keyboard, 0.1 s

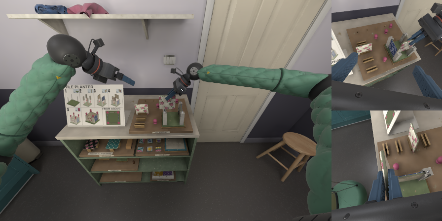R 11 362 600, -68 74 -1, -2 0 100, 8. L -194 211 499, 42 66 62, 84 -2 -54, 110. Base. Camera 622, 0 61 79, 100 0 0

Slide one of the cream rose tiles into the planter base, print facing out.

R> d13 f4 x7 L> d1
